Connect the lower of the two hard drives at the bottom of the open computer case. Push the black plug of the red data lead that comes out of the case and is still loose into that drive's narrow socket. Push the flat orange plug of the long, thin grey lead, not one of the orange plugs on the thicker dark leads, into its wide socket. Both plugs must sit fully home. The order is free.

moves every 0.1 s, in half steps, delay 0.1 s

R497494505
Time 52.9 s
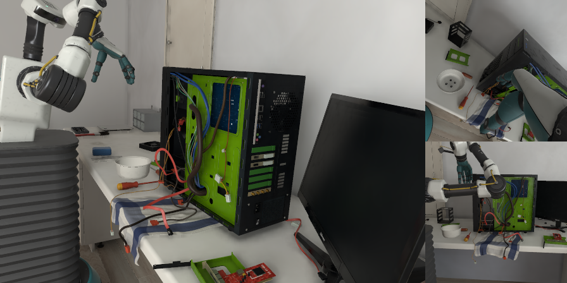C512 R415511525500600500586500551096t515488623i521606624m504606625r487607622l472604602e403515455

Rm500498500
Ri498500500m500481499r500489501l500498501
Ri496500500m500456485r500458494l502476507
Ri495500500m502444462r502436467l506446496
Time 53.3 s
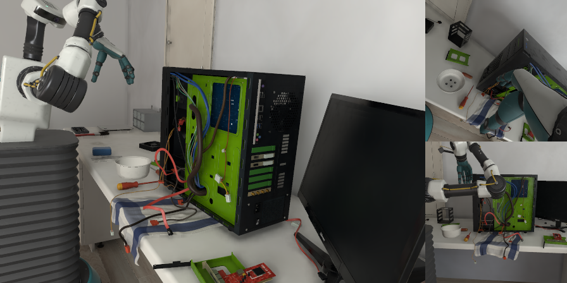C512 R415511525500600500586500551096t515488623i520606624m504596625r487601622l472603603e403516456

Ri496500500m502457456r503447447l507438468
Rm502480467r502475452l504460454
Rl502486464
Rm500498493r500500493
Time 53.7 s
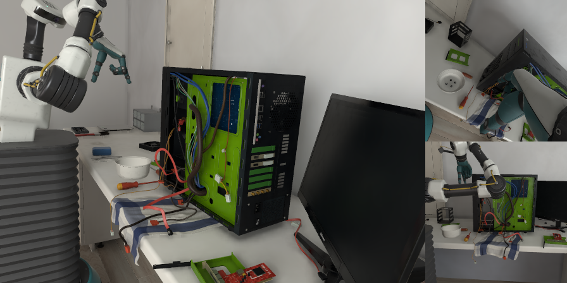C512 R415511524500600500586500551072t515488623i516605624m506544580r490540571l478538570e403516456

Rm500500495r500500498l501500497
R497486505l501500498
R495472504r500500499l501500498e479470485
R494454505501500498500e451438469
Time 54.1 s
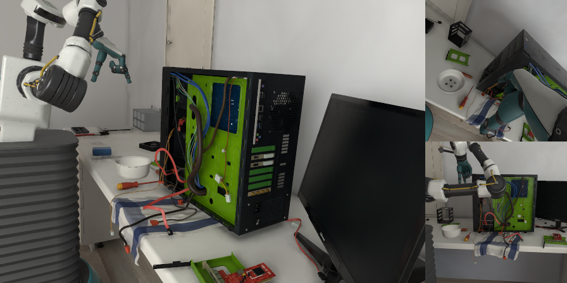C512 R415510524500600500586500551072t515488623i515605624m506543574r490540567l479538563e403515456

R494438505l500500498e412398451
R494434505e412390459
R495440507e441410476
R499450509l500501499e481442492
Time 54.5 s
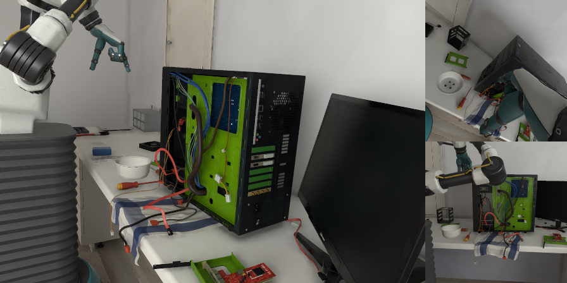C512 R414500524500600500586500551072t515488623i515605624m506544574r490540566l479538561e387497447

R504456508e497456498
R506462509500500500500e507466500
R504476508e535496509
Re536512511
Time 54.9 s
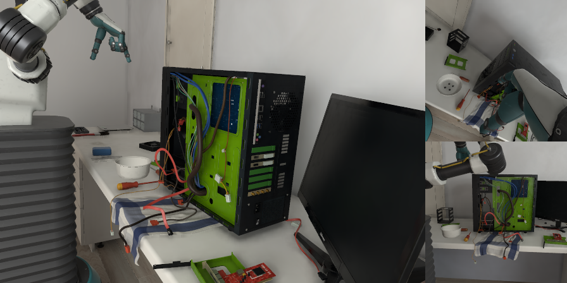C512 R415492524500600500586500551072t515488623i515605624m506544574r490540566l478539560e383486446

hold
hold
hold
hold
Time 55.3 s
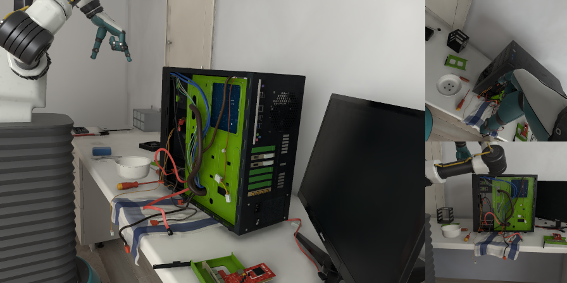C512 R415492525500600500586500551072t515488623i515605624m506544574r490540566l478539560e387486447

hold
R505498506497500501500
R521510505494502501500e525518510
R541528504490502498500e547534520
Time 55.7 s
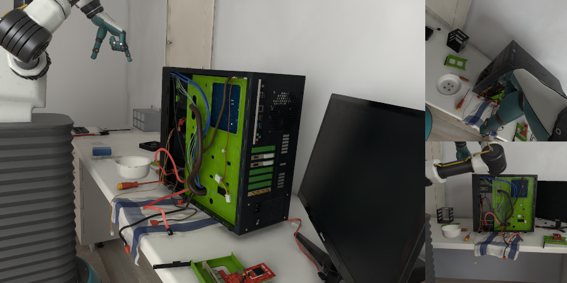C512 R415493524500600499586501551072t515488623i515605624m506544574r490540566l478539560e386486446

R560546508485504497500e559554527
R573564507482506497500e557552530
R578574507480508498500e555562533
R573584507478508500500e551570535
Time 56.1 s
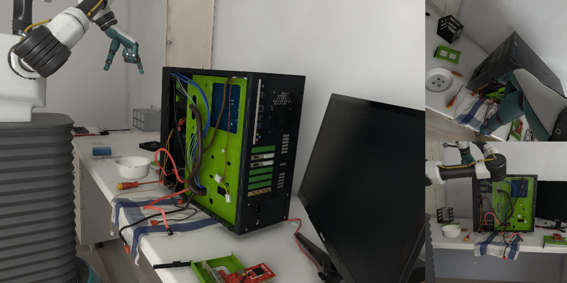C512 R428504524501599490588504548072t515488623i515605624m506544574r490540566l478539560e395493451

R566582507478508500500
R553578505481508499500
R541568504483508500500
R525548503487506501500
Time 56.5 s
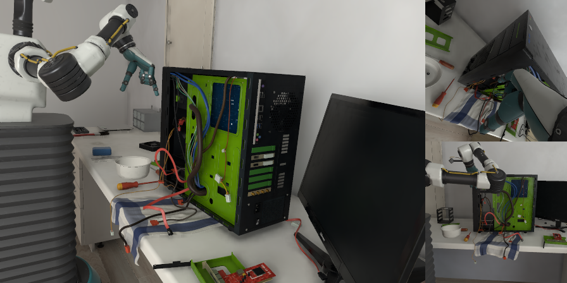C512 R440520524499597476590511542072t515488623i515605624m506544574r490540566l478539560e404508458

R512526504
hold
hold
hold
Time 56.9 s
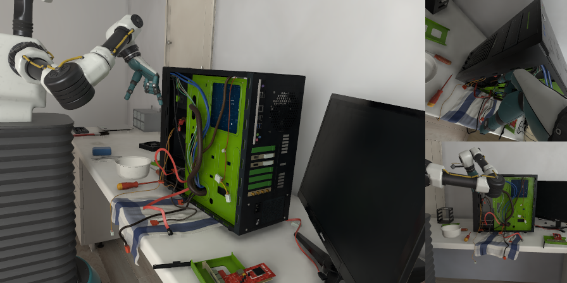C512 R443526524498596472591513540072t515488623i515605624m506544574r490540566l478539560e406514461

hold
R499496504498500499500
hold
R498500503498502499500t500508501i500487501
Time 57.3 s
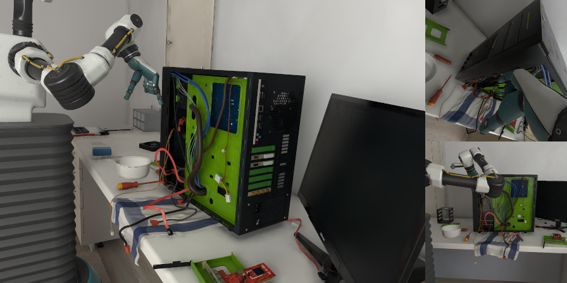C512 R443526524498596472591513540072t515488623i515605624m506544574r490540566l478539560e406514461

R496512502496506495500t500512501i500483501
R494526498493512493500t500513501i500485501
R495542494489518488500t500513500i500487500
R497552491490524483500t500513500i500486500
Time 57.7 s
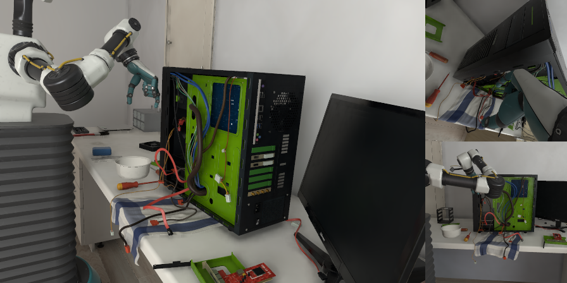C512 R442530523500595469593511534051t515500624i515589625m506544574r490540566l478539560e406514461

R499554487492526480500t500513500i500488500
R504548483493528478500t500512500i500488500
R508542481496526478500t500511500i500496500
R513540482497526476500t500509500i500496500
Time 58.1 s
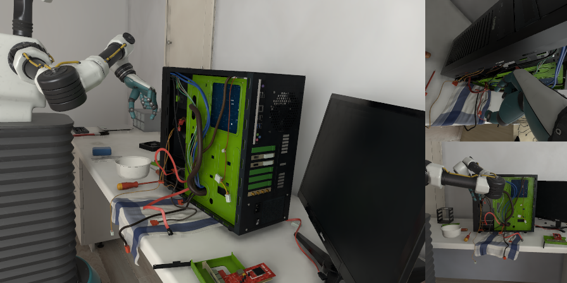C512 R443540519506593463599500516028t515515624i515573625m506543574r490540566l478539560e403515458

R516538480499524473500t500502500
R520540478502522472500t501514497i502481496m500500499r500501498l501500498
R527540475503520471500t500504500i499496500m500500501r500501500l501500500
R532544471505518472500m500500501
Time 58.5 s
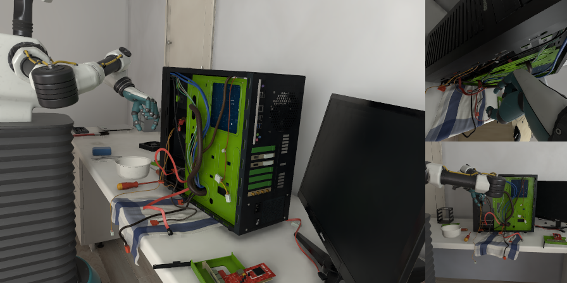C512 R447549514517591462598482501013t516526623i516564624m506543573r490540565l479539559e400514455

R537550467505516475500t501516496i501488496m500500499r500500499l500500499
R541554462505514479500t500499501i500503501m500501500r500499500l499500500
R539556461505512486500m500501500l500500501
R537556457503510492500t499490502m500500501r500500501l500500501
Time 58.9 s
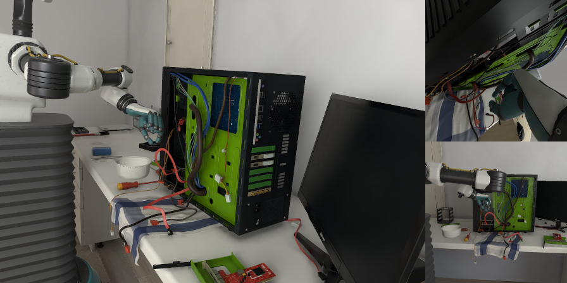C512 R455560507527589463594467489004t516533623i516560624m506544574r490540565l478539559e397509452

R535556453503512499500
R531554451501512506500
R526554448502514508500
R521554444501514513500
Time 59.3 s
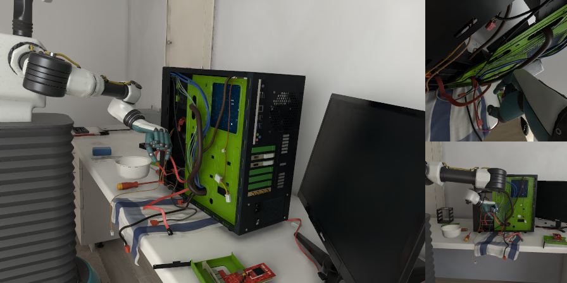C512 R462571497524589462593468481015t515525624i516568626m506544574r490540566l478539560e396507452

R515554443503516514500
R514552441501516516500
R509552441503518517500
R506552439504518519500
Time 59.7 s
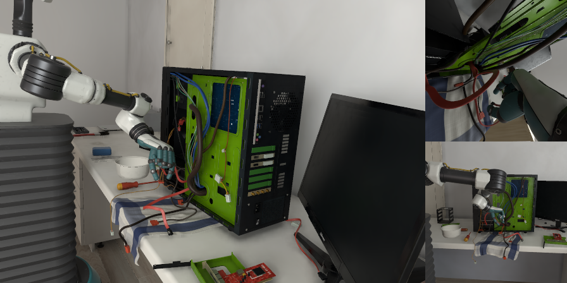C512 R465582485511591461593477471016t515525624i516568626m506544574r490540566l478539560e396509451

R499554438507520522500
R497552442508520520500
R495546451507518517500
R494538459507514515500
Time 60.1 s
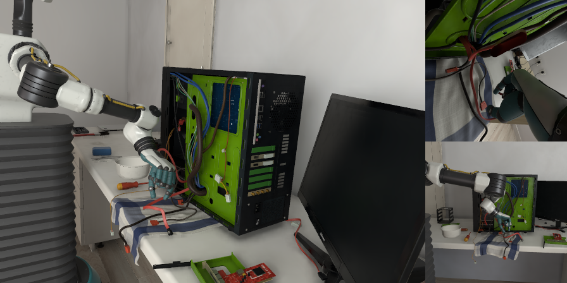C512 R465594473493593465590491458016t515525624i516568626m506544574r490540566l478539560e394513451

R493526471508510510500
R493516478505506506500
hold
hold
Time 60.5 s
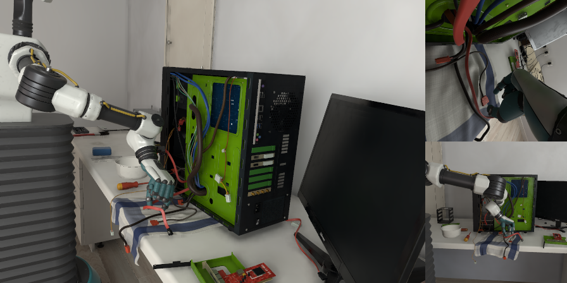C512 R464599468484594470588499452016t515525624i516568626m506544574r490540566l478539560e393515451

hold
R499498502
hold
R500504500497502501500
R502512501496504502500
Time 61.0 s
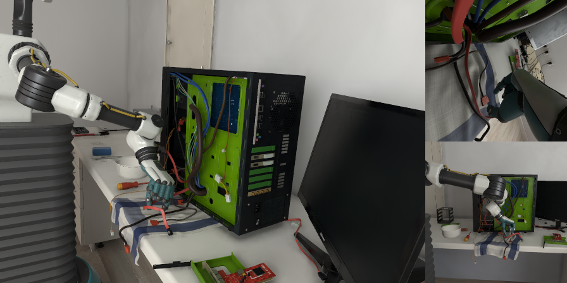C512 R464600468484594470588499452016t515525624i516568626m506544574r490540566l478539560e393516451

R502520504496504502500
R502522504496504502500
R503520502495504504500
R503520502495504504500
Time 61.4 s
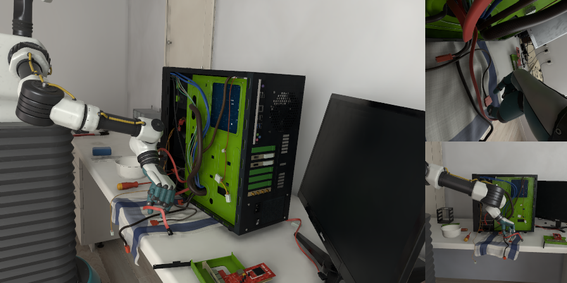C512 R464603468482593468587500450016t515525624i516568626m506544574r490540566l478539560e391526453

R501514503
hold
R499498502
hold
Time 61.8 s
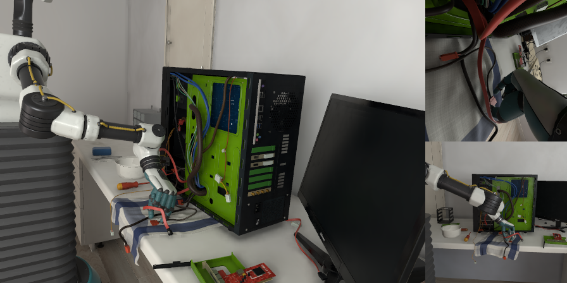C512 R465606468480592466586500448016t515525624i516568626m506544574r490540566l478539560e390533455

hold
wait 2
R497494501
hold
hold
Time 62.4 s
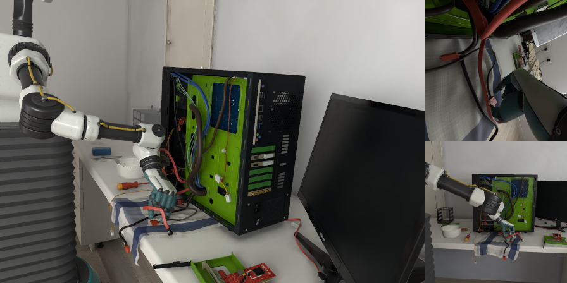C512 R465607468480592466586500449016t515525624i516568626m506544574r490540566l478539560e390533455

R498496503
hold
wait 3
R499498502
R499500502
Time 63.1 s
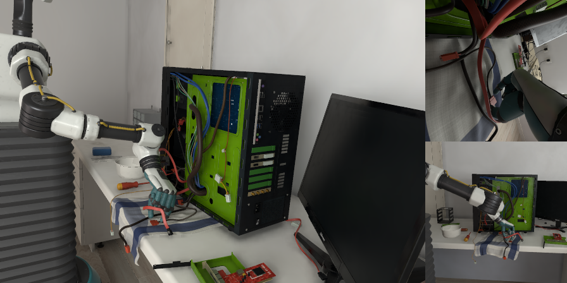C512 R464606468480592466586500449016t515525624i516568626m506544574r490540566l478539560e390533455

hold
R497500501
R498500499
hold
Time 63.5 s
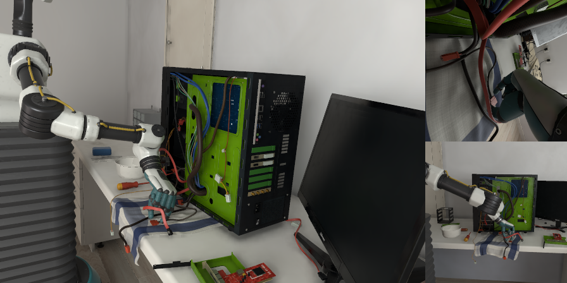C512 R465607468480592466586500449016t515525624i516568626m506544574r490540566l478539560e389533455

R499500502
R499500502
R499500502
R499500502
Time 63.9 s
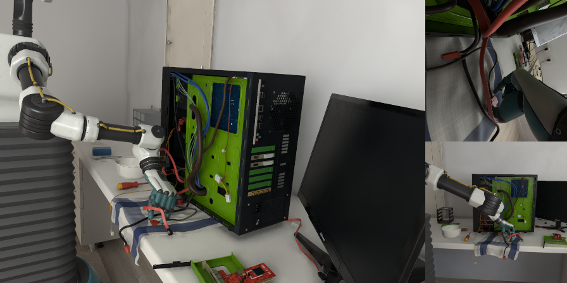C512 R464608468480592466586500449016t515525624i516568626m506544574r490540566l478539560e389534456

hold
R499496502i499501499
hold
hold
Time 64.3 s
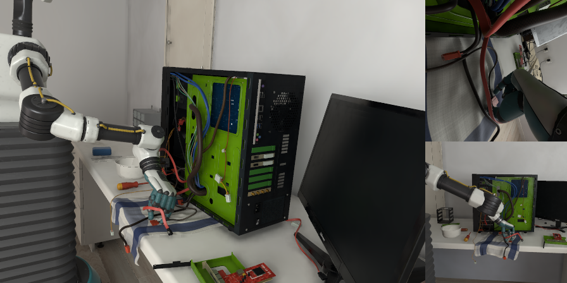C512 R465608468480592466586500448016t515525624i515568625m506544574r490540566l478539560e389534456

Ri500501500
R497496501
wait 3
R499498502t500504500i500497500
hold
Rt500504500
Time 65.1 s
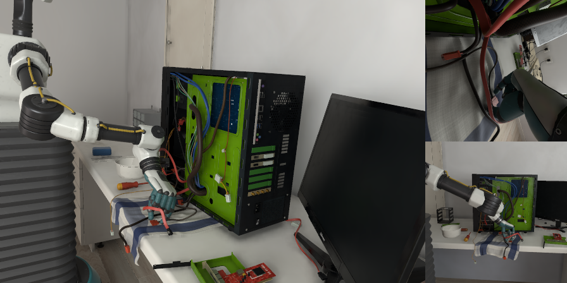C512 R465608468480592466586500449014t515526624i515568625m506544574r490540566l478539560e389534456

Rt500504500i500497500
Rt500504500i500497500
Rt500504500i500497500
Rt500504500i500496500
Rt500504500
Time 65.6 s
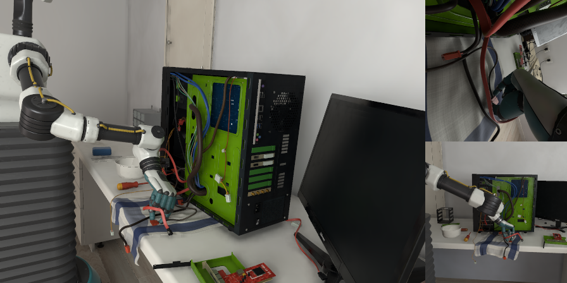C512 R465608468480592466586500449008t515531624i515564625m506543574r490540566l478539560e389534456

Rt500504500i500496500
Rt500504500i500495500
R497498501
Rt501499500i501494500
